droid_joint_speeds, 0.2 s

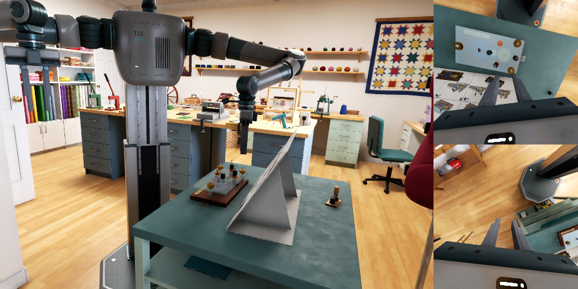R joints 70 76 -67 136 -91 95 -133, 403 -379 337, 0 0 -100, -20 98 0, 33. L joints 72 65 -103 132 -117 74 -44, 400 317 161, 0 0 -100, -90 43 -1, 38. Torso joints 925. Base. Camera 1350 -190 442, -90 37 -24, 37 93 4

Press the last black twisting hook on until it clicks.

[0.00, 0.00, 0.00, -0.01, 0.00, 0.00, -0.01, 0.75, -0.15, 0.56, -0.06, -0.02, -0.10, -0.28, -0.51, 0.70, 0.000, 0.000, 0.000, 0.00]
